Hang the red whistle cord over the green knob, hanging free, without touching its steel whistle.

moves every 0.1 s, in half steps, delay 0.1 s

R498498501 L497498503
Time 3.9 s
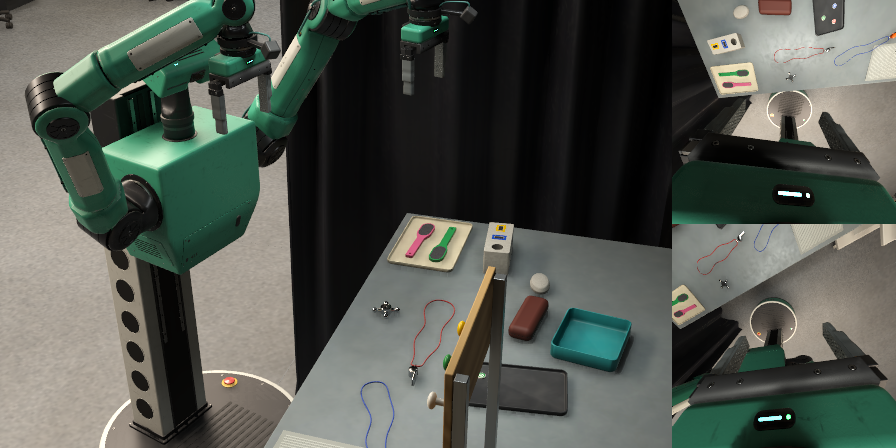C528 R453657645500600500443500418110e371646640 L539665703500600500442500419110e492646775

B502499505
B508496519
B515492537
B521488553
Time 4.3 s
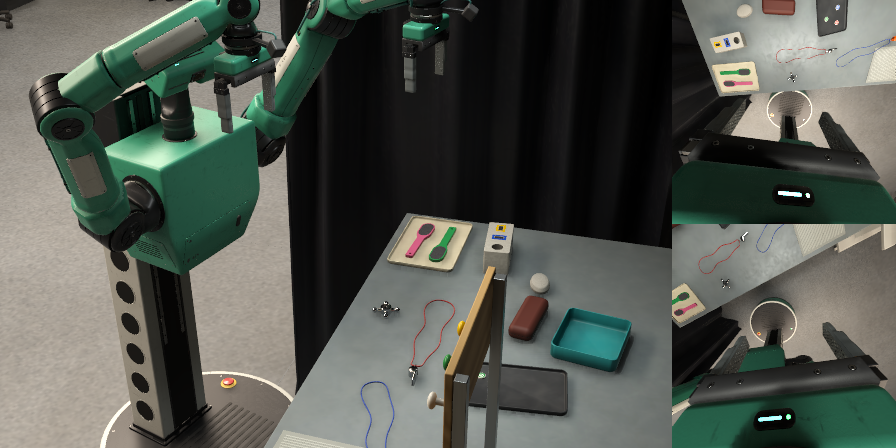C528 R457657646500600500446500416110e374646638 L541664707500600500445500417110e492646776

B525486562
B527486565
B526487562
B521489551
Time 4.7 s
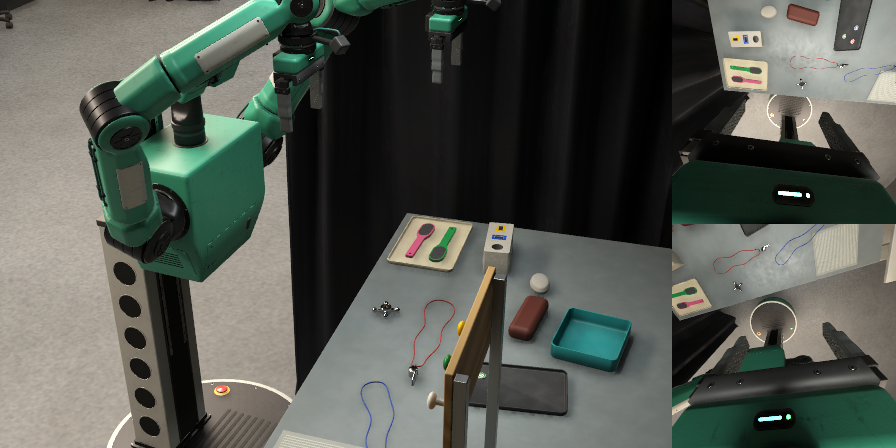C528 R482658648500600500461500408110e399646627 L554665722500600500460500408110e492646782

R494496507 L495496505 B514492536
B506497517
hold
hold
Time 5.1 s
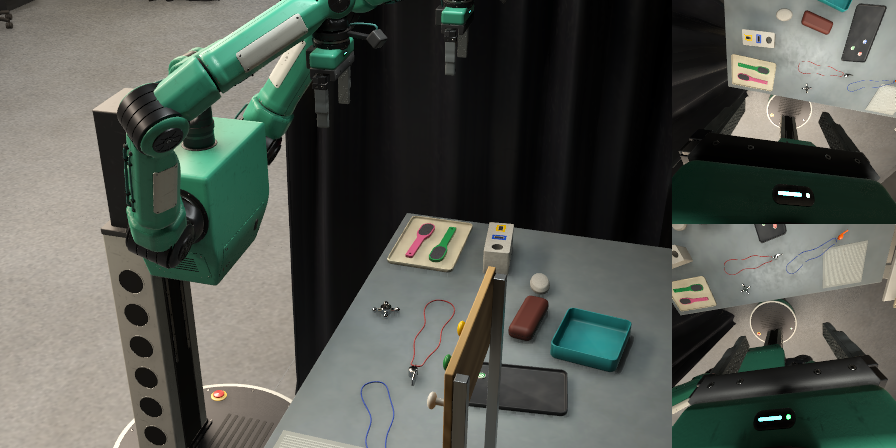C528 R493657651500600500469500405110e416646622 L558665732500600500468500405110e491646787

hold
hold
R508516508 L502500500
R514532520500498500492
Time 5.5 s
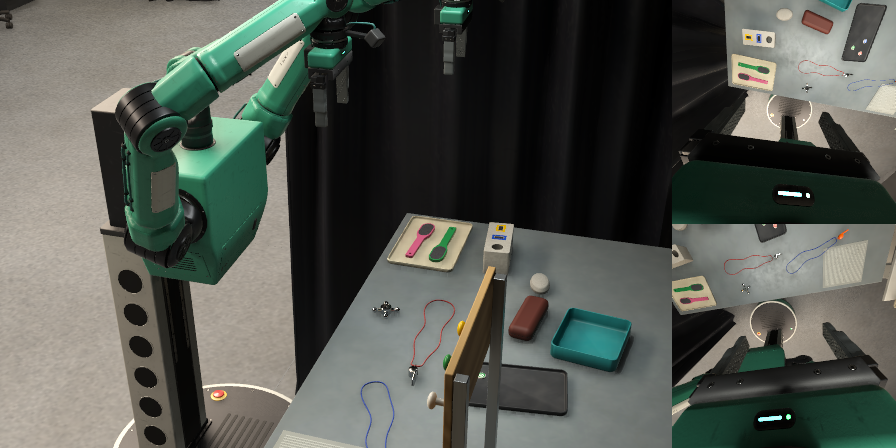C528 R493658651500600500469500405110e416646622 L558665732500600500468500405110e492646787

R525552535
R535570545500496500493 L495498503
R544584551500496500500
R545588552500496500494
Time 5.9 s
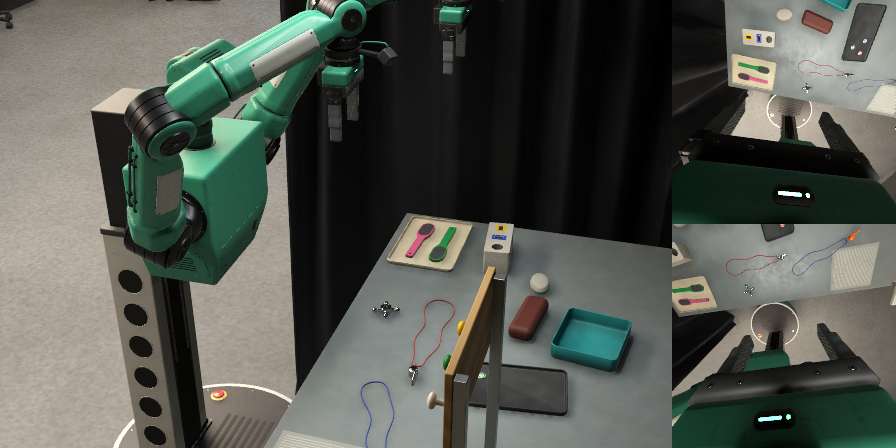C528 R499670659500600500471500404095e420647621 L558664732500600500468500405110e492646787

R545590552500496498500e546510507
R544590551500496498494e547508511
R543588553500496500500e552510514
R543588553500496500493e559514518
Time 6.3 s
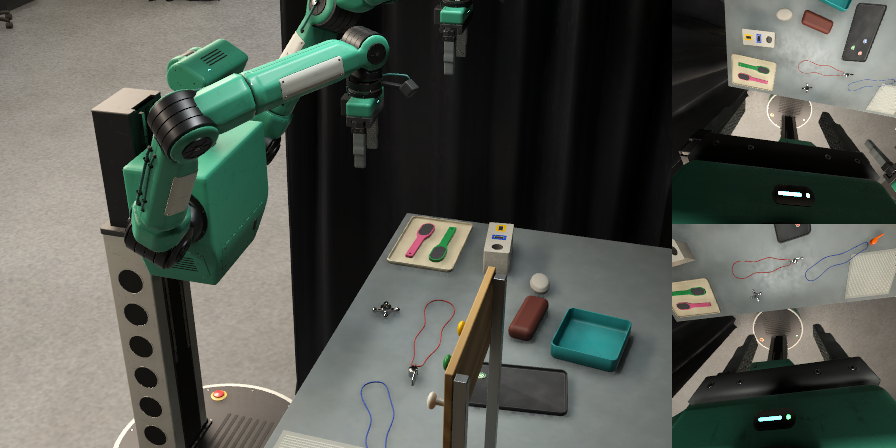C528 R509689669500600499474499403083e429649622 L558664732500600500468500405110e492646787

R545590552502496499500e559516520
R545592552502496499494e562518525
R544588549500496500500e565520528
R544588551500496500494e569522530
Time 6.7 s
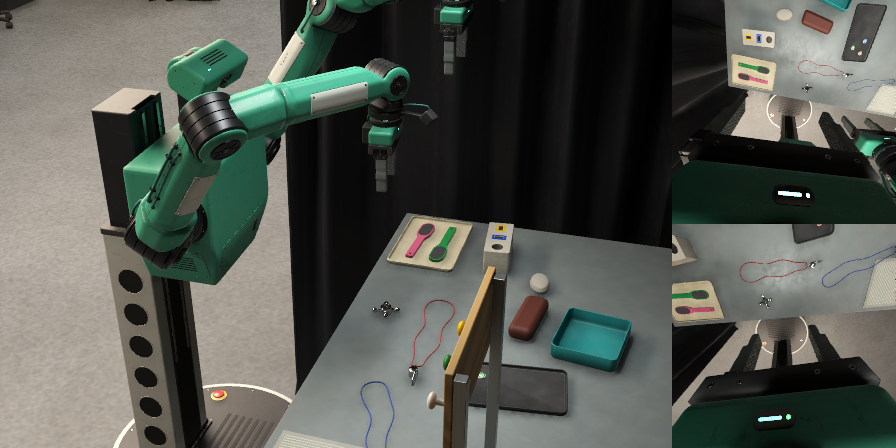C528 R519709680500600500477500403070e441652627 L558665732500600500468500405110e491646787

R545588552500496498500e568526532
R546588550500496498493e568530534
R544588549500496498500e569534537
R544590551500496498494e571538541
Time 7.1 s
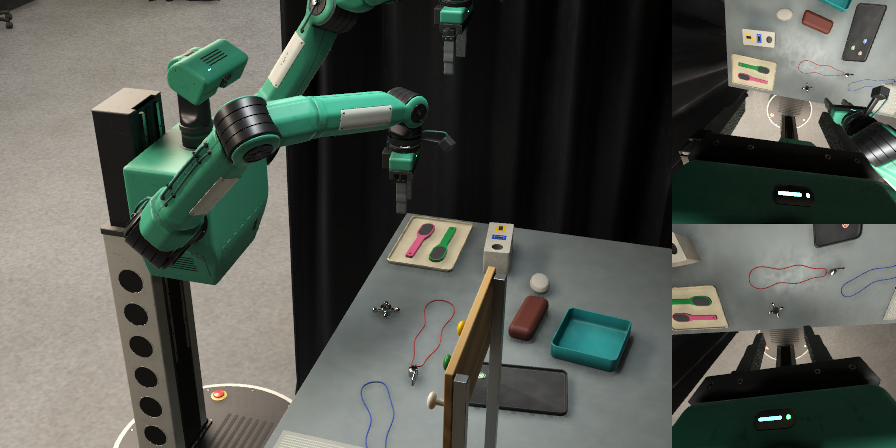C528 R529728691499600500480500402057e454657634 L558664732500600500468500405110e491646787

R544592551500496498500e570544543
R544592549500496500494e570548543
R541594544500494500500e566552542
R538596542500496498495e561554539
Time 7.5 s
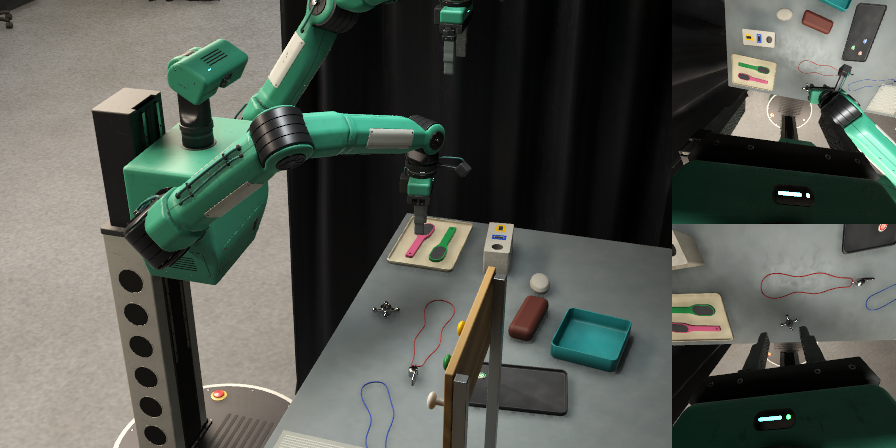C528 R539747701499600500482499402045e469665643 L558664732500600500468500405110e491646787

R533600536500496498500e557558538
R529600533500496498497e553560535
R526598529500496498500e548562532
R521590523500496498500e543558528
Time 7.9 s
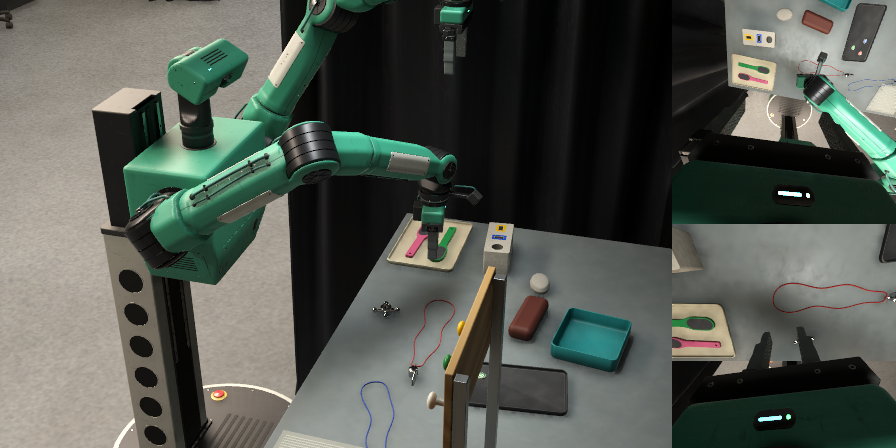C528 R546769709499600500486500401037e481677651 L558664732500600500468500405110e491646787

R513572515e532548522
R506548510500498498500e522534513
R501522504e511520507
R500504500500500500497e505510503
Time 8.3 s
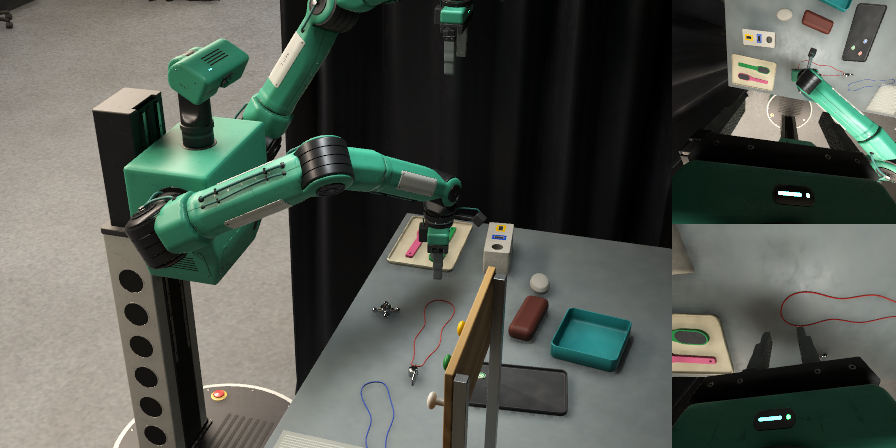C528 R549782712500600500487500401037e487686656 L558664732500600500468500405110e491646787

R498498500500500500497
hold
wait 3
R499496498
R497494497
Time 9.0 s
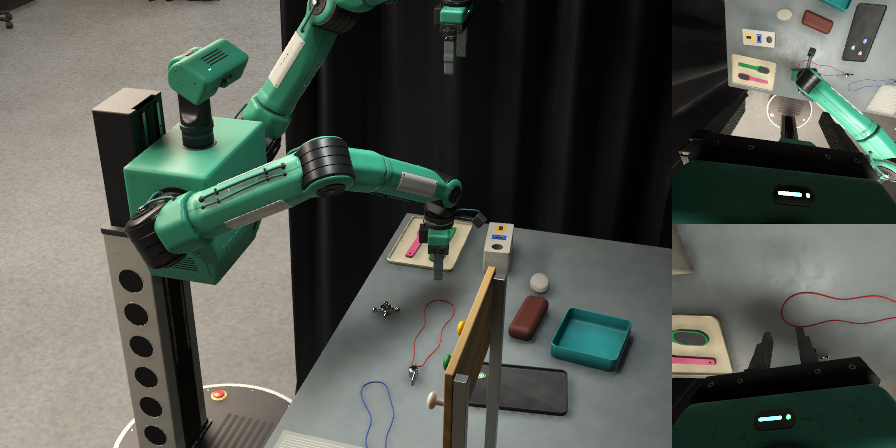C528 R549783713500600500487500401034e488686656 L558664732500600500468500405110e491646787

hold
hold
hold
R498514500
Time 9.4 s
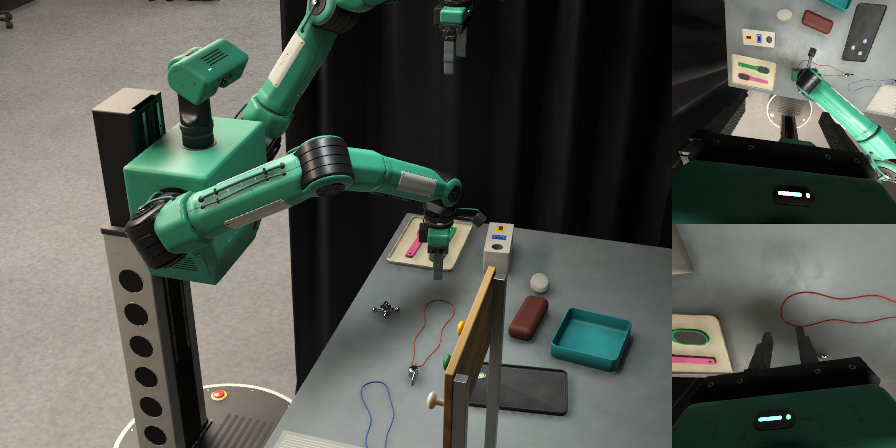C528 R549782712500600500487500401034e487686656 L558664732500600500468500405110e491646787

R500530502500502500497
R503548503500504500500e520546494
R505558503500504498500e523556491
R504554501
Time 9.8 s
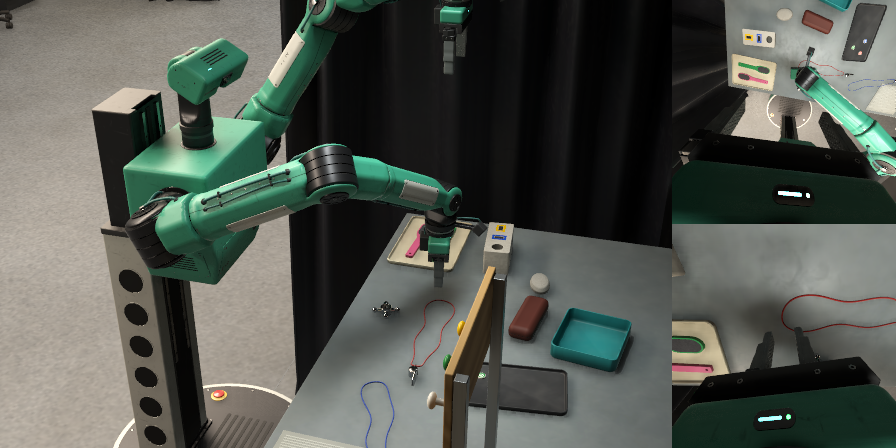C528 R550790713499600500486500401031e489690656 L558664732500600500468500405110e491646787

R500540500500502498500
R498528500
R496526501e511532496
R498526500e511536490
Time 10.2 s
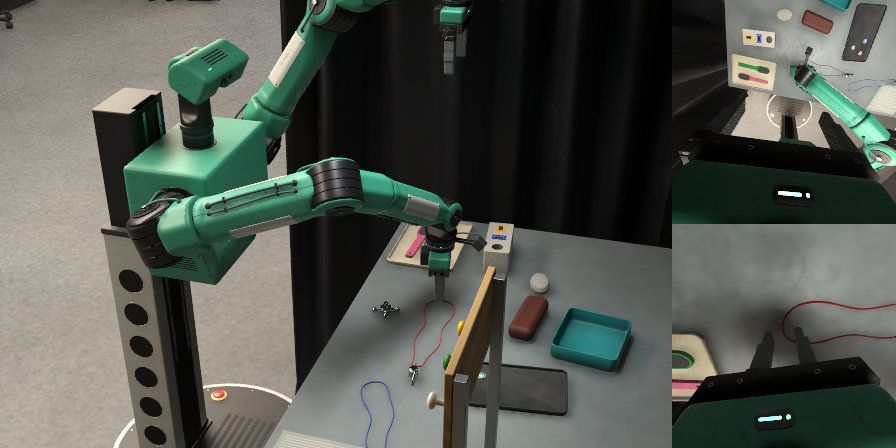C528 R551798713500600500485500401031e492697656 L558664732500600500468500405110e491646787

R499522498e509534490
R498512500
R498506500
hold
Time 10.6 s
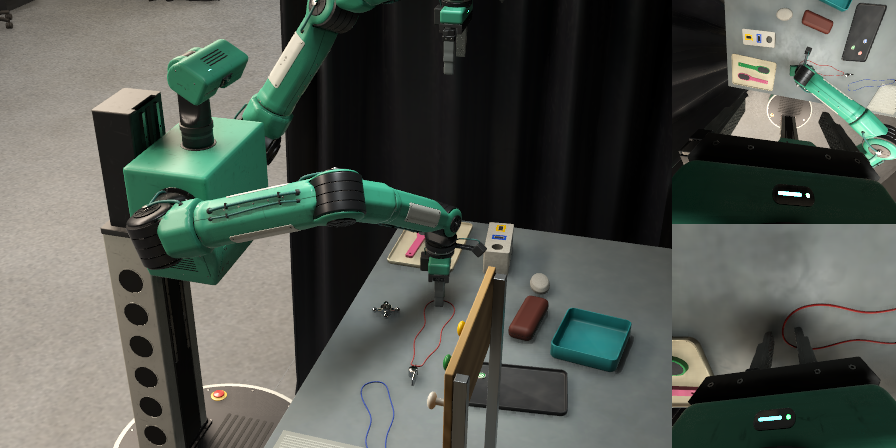C528 R551801713500600500485500401031e493702654 L558664732500600500468500405110e491646787

hold
R498502500500500500489
R498500500500500500469
hold
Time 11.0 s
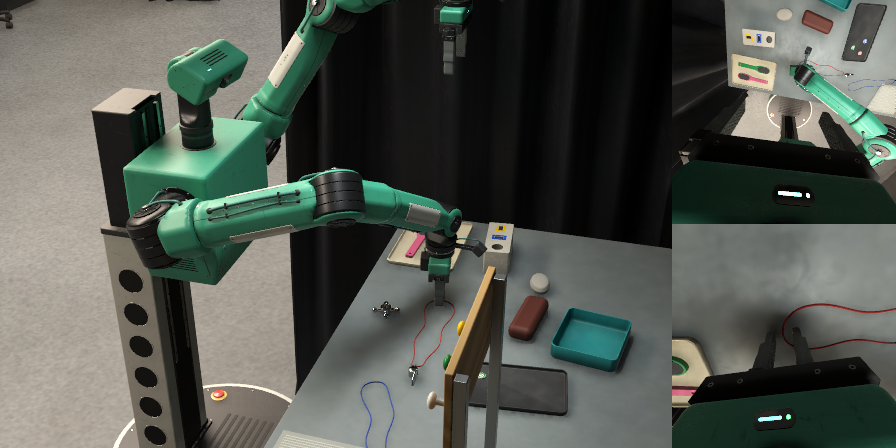C528 R551801713500600500485500401014e493702654 L558665732500600500468500405110e491646787

hold
hold
hold
hold
R495482495500506500500
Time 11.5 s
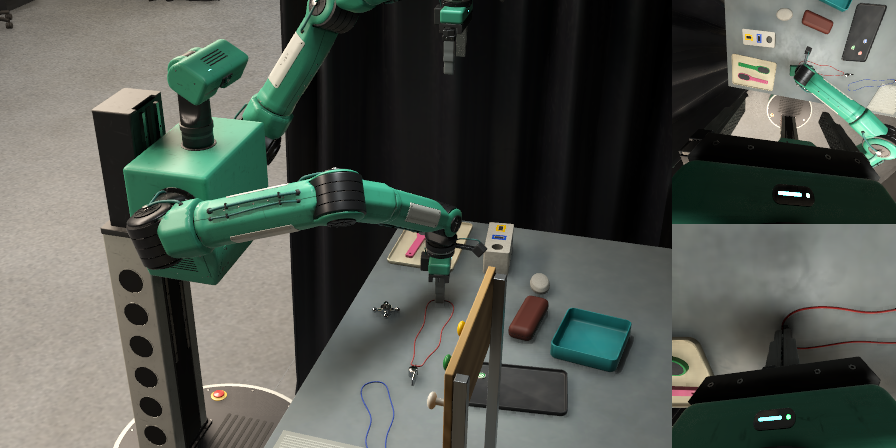C528 R551801713500600500485500401001e493702654 L558664732500600500468500405110e491646787

R493462488500514500500
R491434475500522500500
R486418464500530500500
R483410449500536500500e464436461
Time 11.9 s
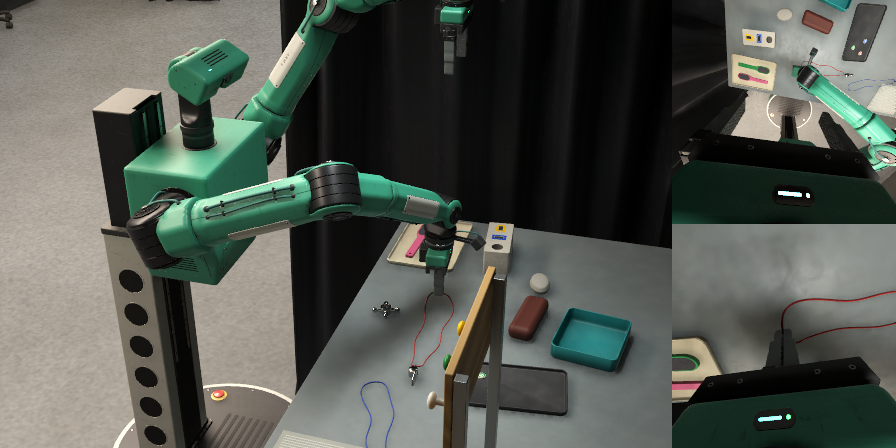C528 R550792709500600500473500404001e491697651 L558664732500600500468500405110e491646787

R479412440502538500500e459436457
R478420429500538500500
R473430420500538500500
R469438411500538502500
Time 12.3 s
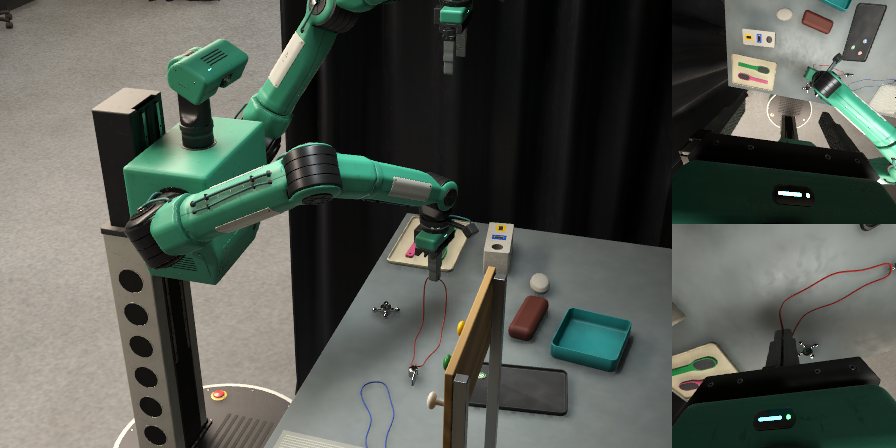C528 R545775696501600500448500415001e482683642 L558664732500600500468500405110e491646787

R468446408500536502500e450482425
R466448406500536500500e446486422
R466450406500536500500e444494421
R467450404500536502500e444500425
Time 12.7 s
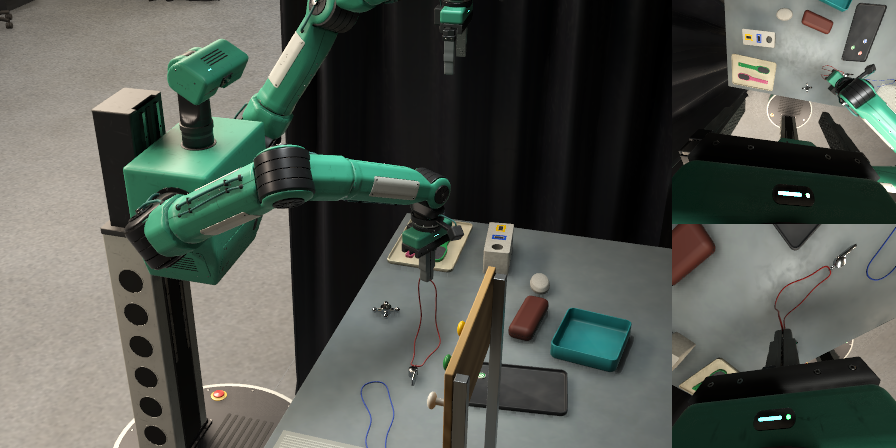C528 R539764677501600500427501431001e470677627 L558664732500600500468500405110e491646787

R468450406500536502500e442502431
R468450406500536500500e442508431
R468448408498536500500e440506439
R471444413500536502500e443496456
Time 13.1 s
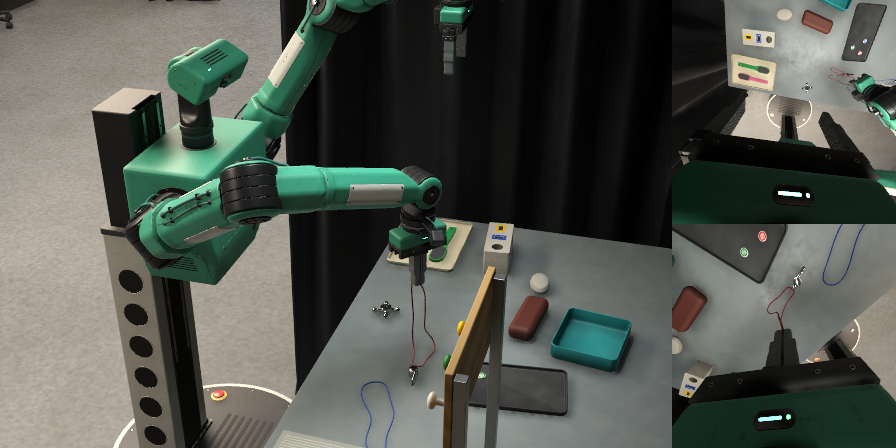C528 R533754657501600501412501453001e457676611 L558664732500600500468500405110e491646787

R474434426500536502500e450496466
R480426446498536500500e462502471
R486422462498534500500e472494487
R492416480500532502500e484478507
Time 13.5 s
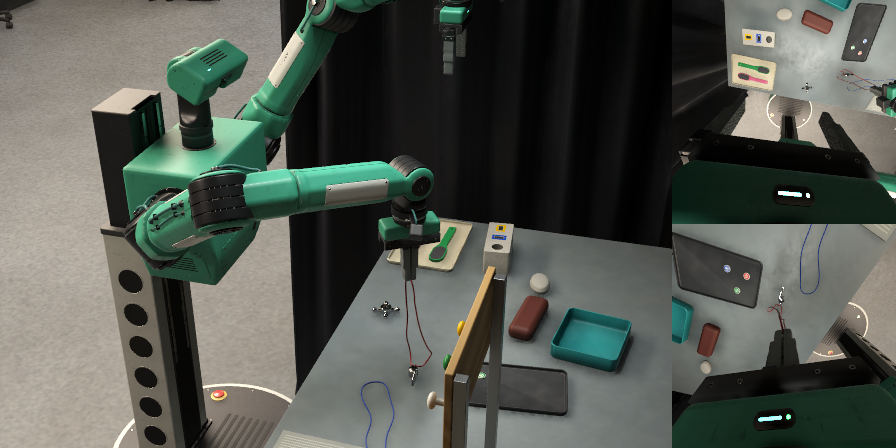C528 R528740642501600500403501477001e445676602 L558664732500600500468500405110e491646787

R497412493500530502500e492470519
R500412500498528500500e495468523
R500412502498528500500e496468528
R498414501500528500500e498468528
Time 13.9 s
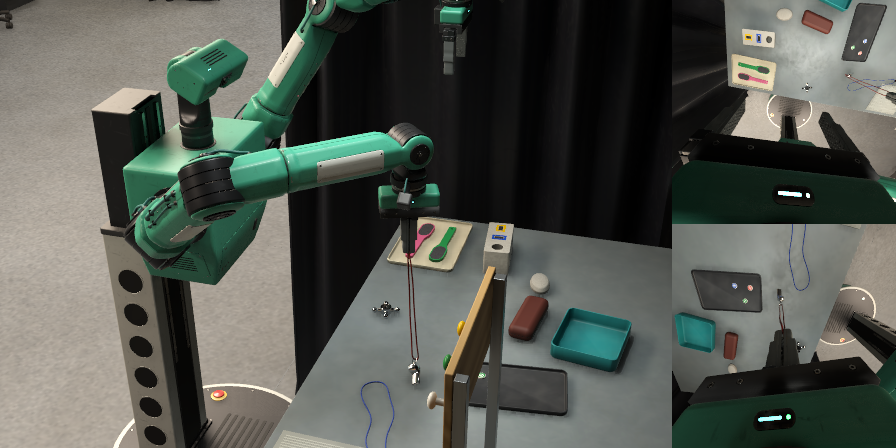C528 R528722640500600500400500499001e441670605 L558664732500600500468500405110e491646787

R498418501500526500500e499472529
R498434501500522500500e502478525
R500452502500514500500
R500474502500508500500
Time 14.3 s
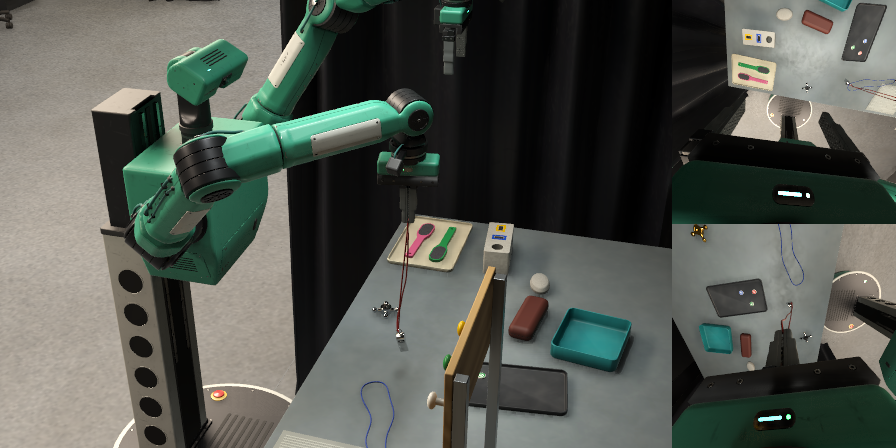C528 R527707640500600500401500517001e440664610 L558664732500600500468500405110e491646787

hold
hold
hold
hold
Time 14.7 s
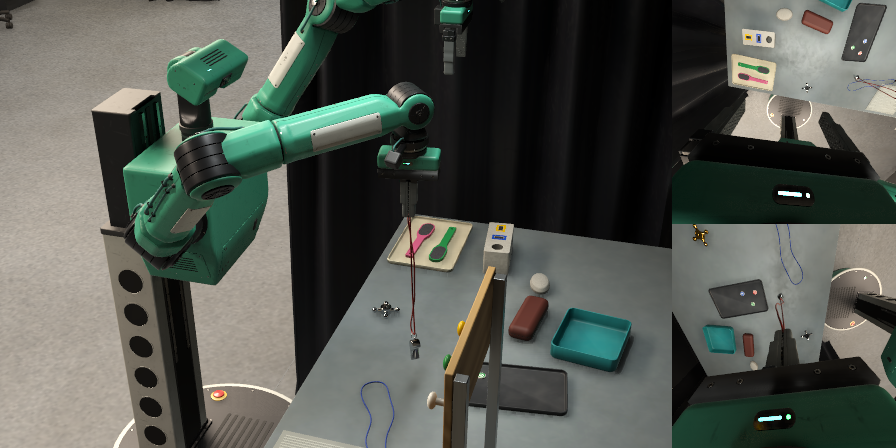C528 R527705640500600500402500519001e440663611 L558664732500600500468500405110e491646787

hold
R499500504
hold
hold
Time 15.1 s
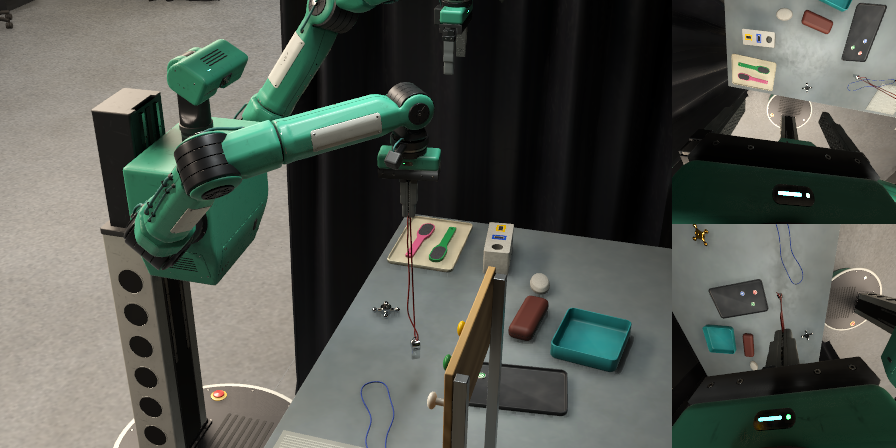C528 R528705641500600500402500519001e440663611 L558664732500600500468500405110e491646787

hold
hold
hold
R497498495499500498500
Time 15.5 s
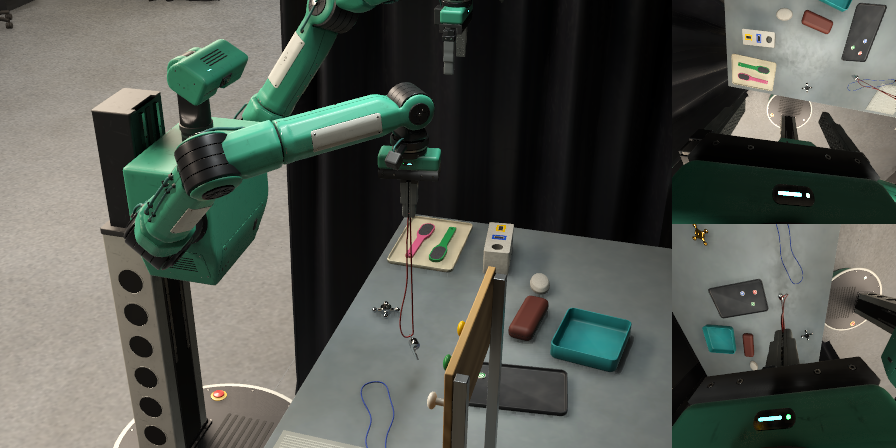C528 R528705641500600500402500519001e440663611 L558664732500600500468500405110e491646787

R497498487
R493496476497500495500
R494496466498502491500
R492496455496502489500
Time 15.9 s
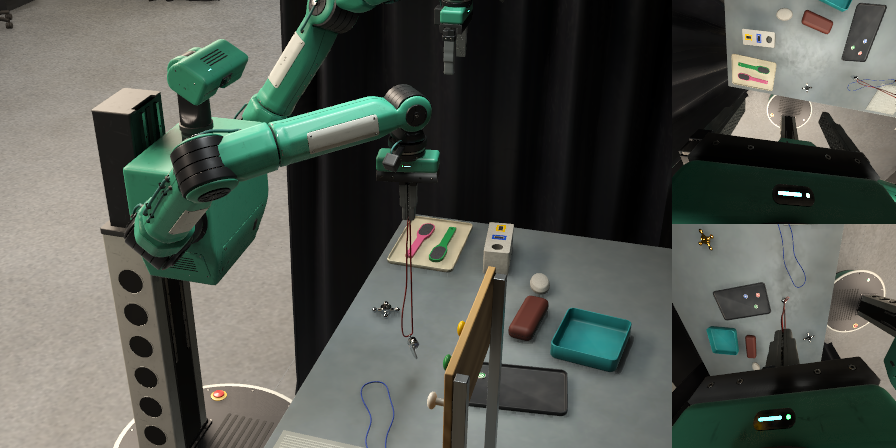C528 R527705637503600499402503519001e438664610 L558664732500600500468500405110e491646787

R492498445497502487500
R490498436495502485500e466512469
R491496426496502483500
R489494413494504480500e460536452
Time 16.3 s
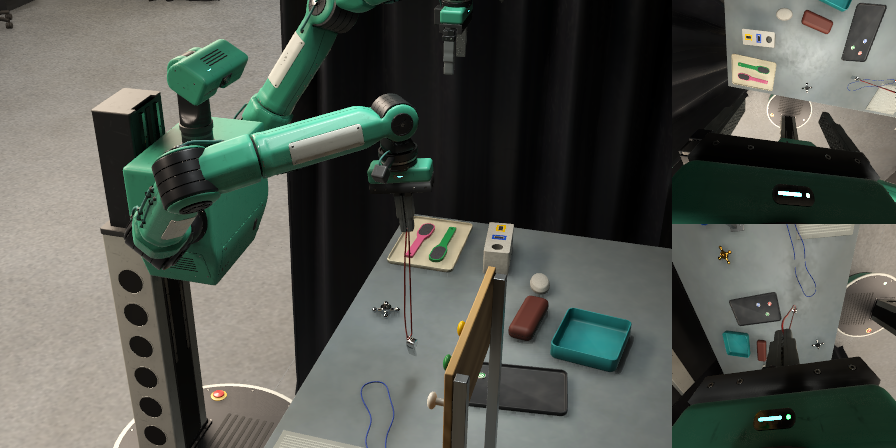C528 R526705624513599496403513520001e431666603 L558664732500600500468500405110e491646787

R488496403494504480500e459546447
R488496394493504478500
R487494390491504475500
R484492392492504473500
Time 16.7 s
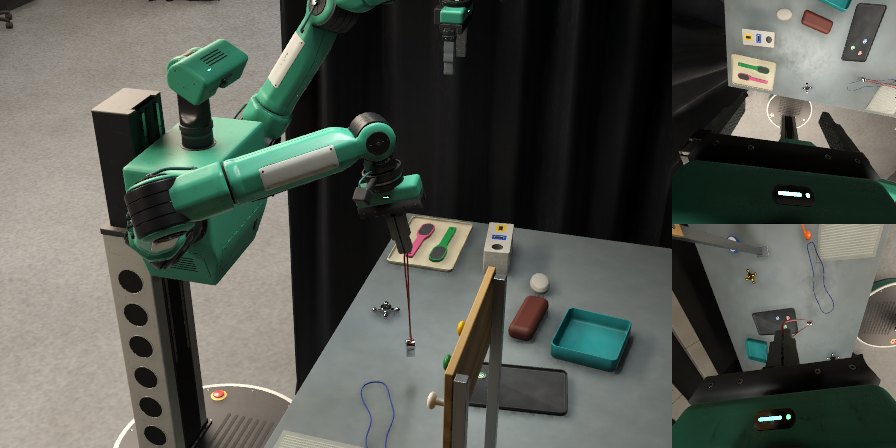C528 R524704603528596492407529522001e421674593 L558664732500600500468500405110e491646787

R485492390492504473500e455560455
R485492388492504473500e458560459
R488494386493504476500e460548470
R487490388493504476500
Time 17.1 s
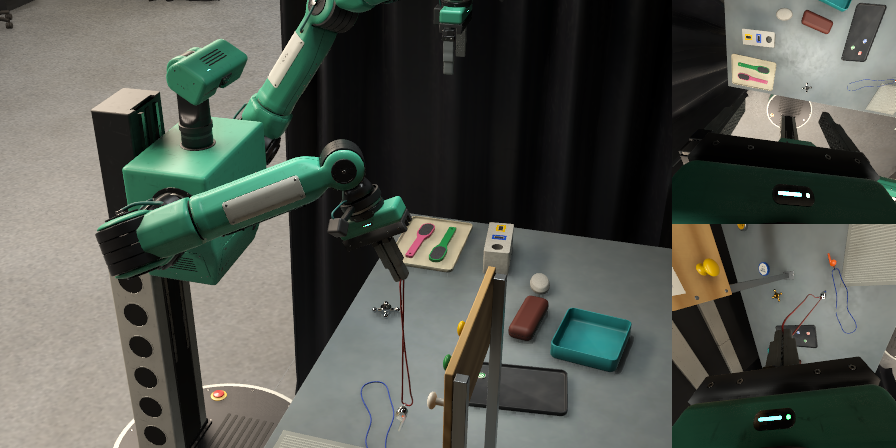C528 R521703579545588486415547523001e410685584 L558664732500600500468500405110e491646787

R487490390492504473500
R485492396491504475500
R486492402493504478500
R487492413494504480500
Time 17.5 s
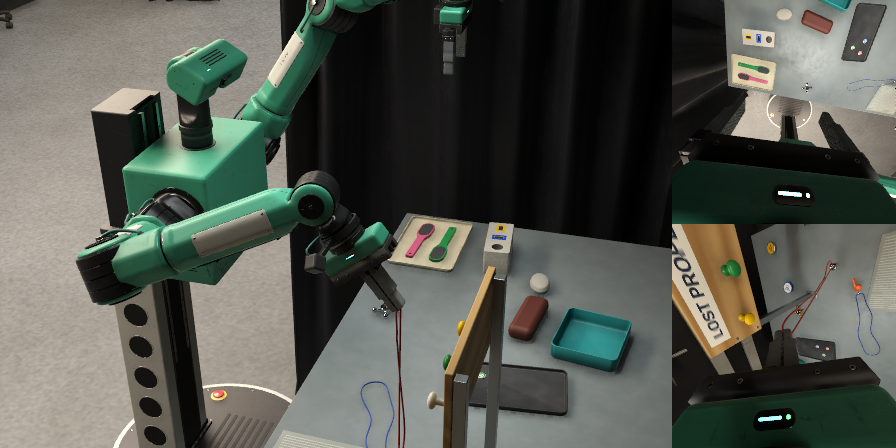C528 R518702556559578481425562522001e402694579 L558664732500600500468500405110e492646787

R490492422494504480500e483520492
R491492434494504482500
R492492445495502486500
R492494455496502489500
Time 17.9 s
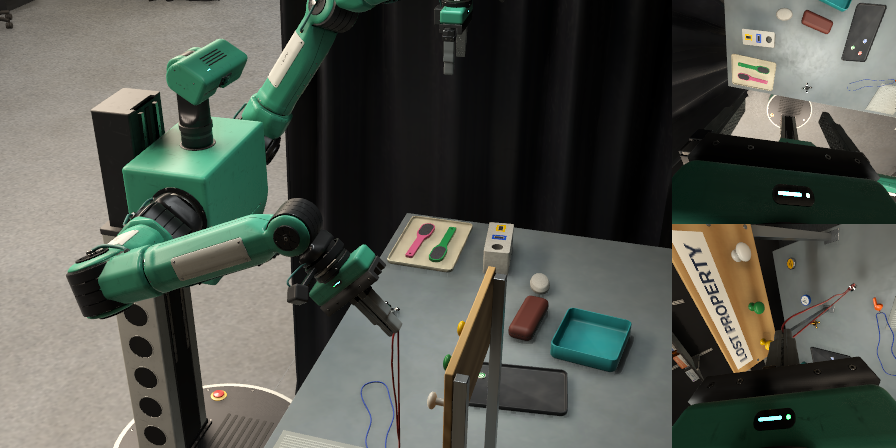C528 R516701540568569477434572522001e397699577 L558664732500600500468500405110e492646787

R494494466498502491500
R495496476497502493500
R497494485
R497494495499500498500
